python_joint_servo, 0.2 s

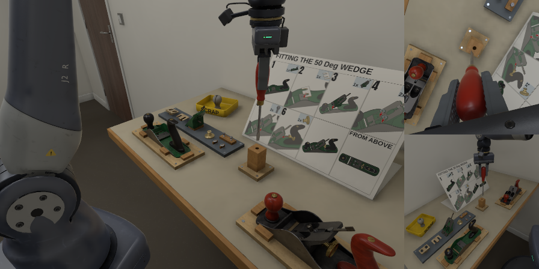R joints 33 28 67 0 84 41, 465 -256 268, 1 1 -100, 96 28 1, 28. Torso joints 524. Base. Camera -90 -360 464, 77 37 -51, 40 -92 -7
arm.servo_j([0.567, 0.494, 1.173, 0.009, 1.472, 0.716])
arm.gripper.move(0.028)
torso.move(0.524)
base.move(0.000, 0.000, 0.000)

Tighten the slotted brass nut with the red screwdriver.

arm.servo_j([0.574, 0.475, 1.196, 0.002, 1.460, 0.544])
arm.gripper.move(0.001)
